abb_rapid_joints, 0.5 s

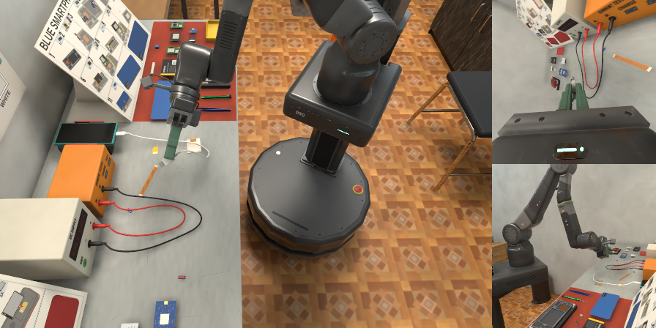R joints 47 52 115 -70 -56 81, 507 -258 140, 85 23 -48, -32 -49 -81, 7. Torso joints 488. Base. Camera 799 92 751, -49 -26 -83, -49 87 2
MoveAbsJ [47.0,51.5,114.8,-70.0,-55.9,81.5], vmax, fine, tool0;
g_MoveTo 6.9;
Set_torso [487.8];
Set_base [0.0,0.0,0.0];

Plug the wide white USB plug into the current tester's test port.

MoveAbsJ [47.4,56.2,114.6,-53.6,-63.9,87.2], vmax, fine, tool0;
g_MoveTo 0.0;
Set_base [0.1,-0.1,0.0];
